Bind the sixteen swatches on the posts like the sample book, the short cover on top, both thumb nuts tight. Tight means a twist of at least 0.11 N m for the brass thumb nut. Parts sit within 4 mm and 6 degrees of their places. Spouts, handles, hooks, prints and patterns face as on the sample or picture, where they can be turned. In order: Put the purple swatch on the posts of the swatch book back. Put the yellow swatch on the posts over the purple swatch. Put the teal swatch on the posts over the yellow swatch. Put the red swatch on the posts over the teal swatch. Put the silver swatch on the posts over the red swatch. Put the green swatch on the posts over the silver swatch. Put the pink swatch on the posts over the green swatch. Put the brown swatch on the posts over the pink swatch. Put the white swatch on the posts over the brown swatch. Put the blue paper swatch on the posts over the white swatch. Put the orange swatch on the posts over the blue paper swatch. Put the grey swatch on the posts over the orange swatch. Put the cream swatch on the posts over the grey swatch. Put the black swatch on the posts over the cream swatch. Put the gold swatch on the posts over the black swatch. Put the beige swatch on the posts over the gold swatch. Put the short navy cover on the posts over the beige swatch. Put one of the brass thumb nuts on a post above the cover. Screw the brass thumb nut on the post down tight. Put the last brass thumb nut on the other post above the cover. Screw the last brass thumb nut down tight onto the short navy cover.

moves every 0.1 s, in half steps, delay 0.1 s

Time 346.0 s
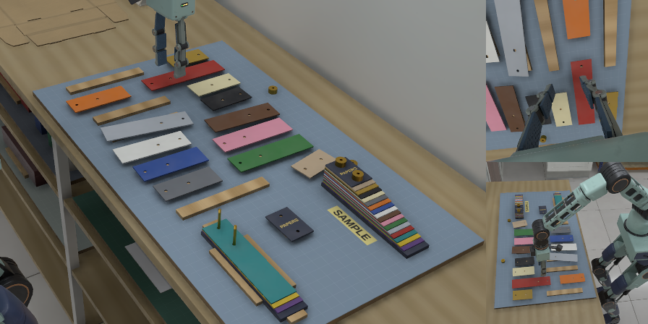C537 R475701611500600500437500578055e425575563

R489524537502514501500
R497514514
R501506503
hold
hold
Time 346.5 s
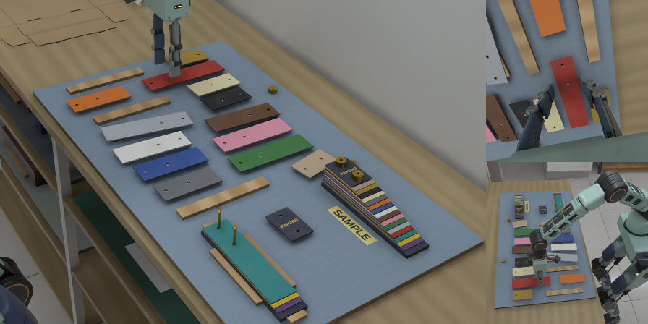C537 R473705619499600501444499583055e424581570

hold
R500502500
R500506500
R502516501
R502524501501500498500
R500528500
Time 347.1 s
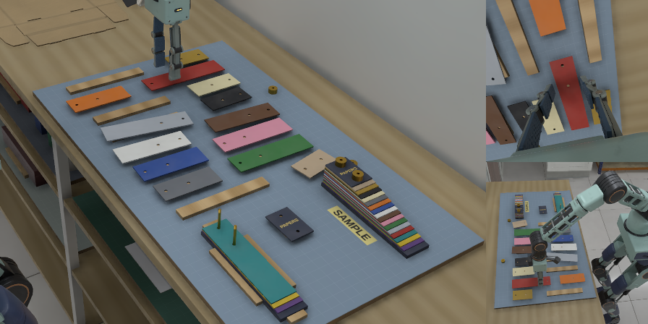C537 R473707619499600501444499583055e424582570

R498526499
R500518500
R502508501
R500504500
hold
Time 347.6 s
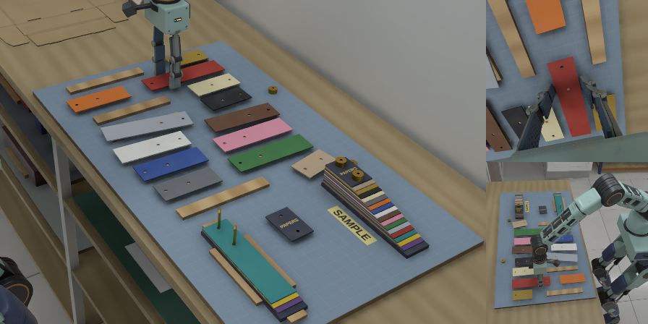C537 R473712619500600501444499583055e425585572

hold
R500500500500500500491
hold
hold
hold
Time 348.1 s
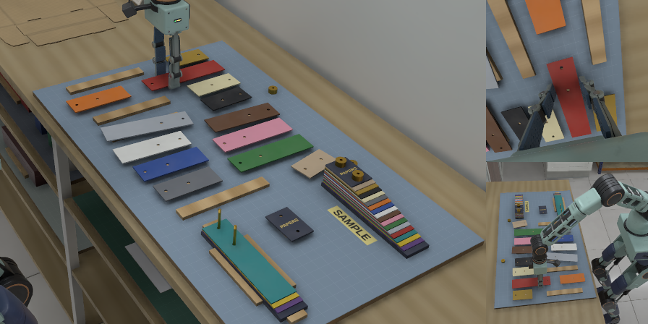C537 R473713619500600501444499583049e425585572

hold
R500500500500500500496
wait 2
R500492500
R500480500
R499458497500502500500
R503438490500504500500
R511432467498512499500
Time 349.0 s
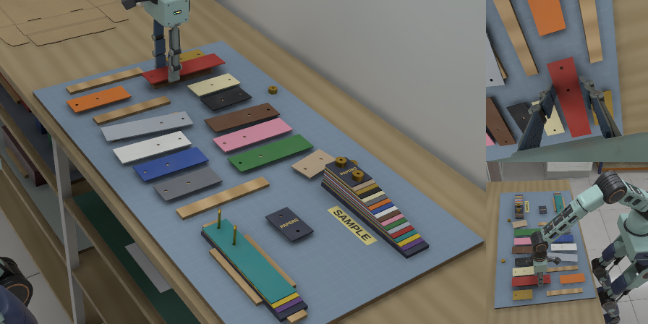C537 R473706618500600502445499583049e424582570

R519440440497520501500
R524462413499528502500e494460460
R532484394499536502500
R533496384500540500500
R535498380500540500500
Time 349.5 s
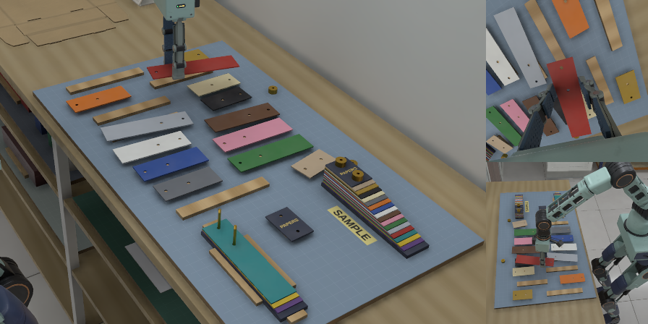C537 R479695597500600501468499595049e422571560

R535500380500540500500
R536500378497542501500
R535500380497540501500
R534500382498540499500
R535500380498540499500
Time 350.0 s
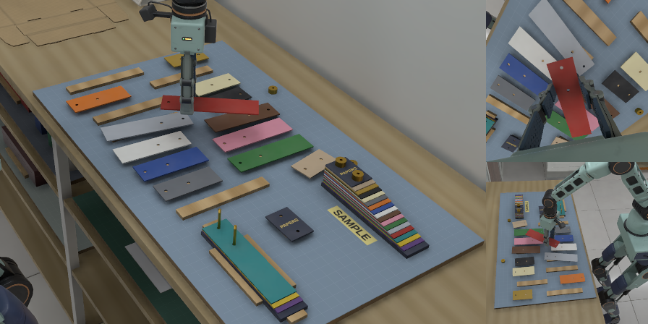C537 R489695563500600501506499600049e426565548

R534500382500540500500
R536500383500540500500
R535500380498540499500
R535500380498540499500e532510474
R535500380498540499500
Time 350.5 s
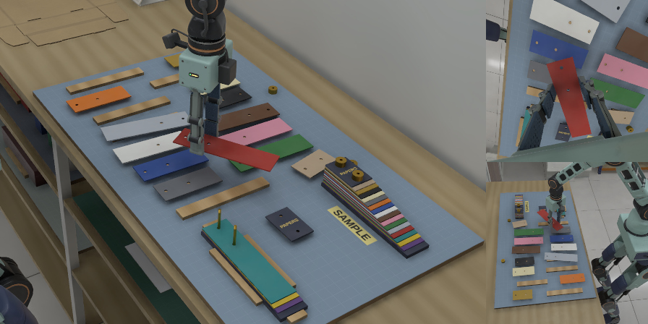C537 R498695530501600501544499590049e434564537

R534500382500540500500
R535500380500540500500
R535500385498540499500
R532500390498538499500
R525504411498530499500
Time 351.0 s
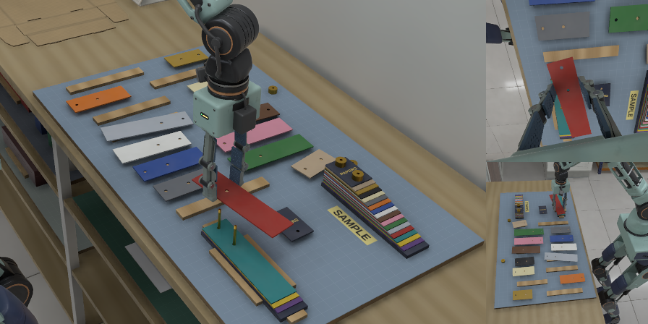C537 R508695497501600501574499567049e445569527

R518508437498520499500
R510514465498512499500
R505516487
R501514498
R500506500
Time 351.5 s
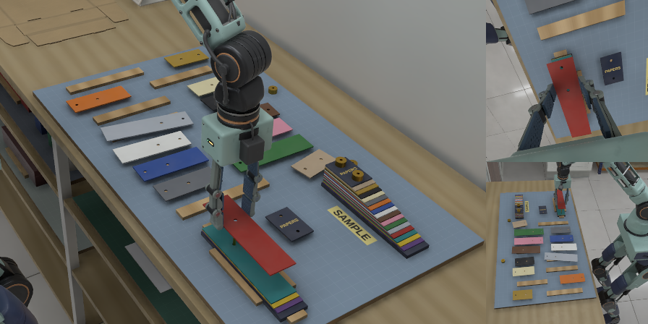C537 R511698485501600500583499556049e452574521

R500502500
hold
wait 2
R500502500
R500504500
R500508500
